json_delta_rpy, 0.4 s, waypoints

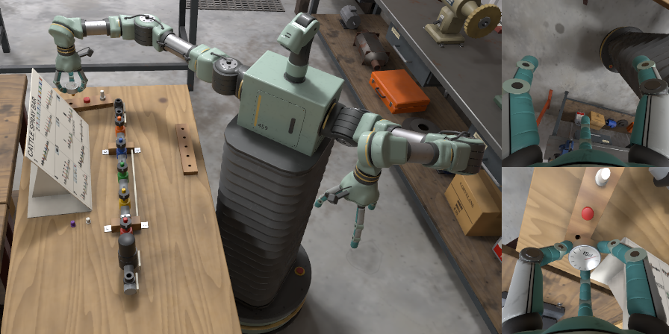R 160 -792 991, 0 0 -100, 74 68 0, 44, tips 0 -30 146, 25 15 146, -26 15 146. L 381 325 1215, 0 0 -100, 0 -100 0, 142, tips 0 82 147, 71 -41 147, -71 -41 147. Base. Camera 1261 363 2154, -67 -24 -70, -46 88 13

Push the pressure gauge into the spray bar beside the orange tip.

{"right": {"position": {"x": -6.9, "y": 103.0, "z": 37.8}, "rotation": {"roll": 0.0, "pitch": 0.1, "yaw": -4.3}, "grip": 0.20, "thumb": {"thumb_x": 0.0, "thumb_y": 11.1, "thumb_z": -3.5}, "index": {"index_x": -12.2, "index_y": -7.0, "index_z": -5.1}, "middle": {"middle_x": 14.1, "middle_y": -8.5, "middle_z": -5.4}}, "left": {"position": {"x": -0.3, "y": 0.3, "z": 0.0}, "rotation": {"roll": -0.1, "pitch": 0.0, "yaw": 0.0}}, "base": {"forward": 0.1, "left": 0.0, "turn_left": 0.0}}
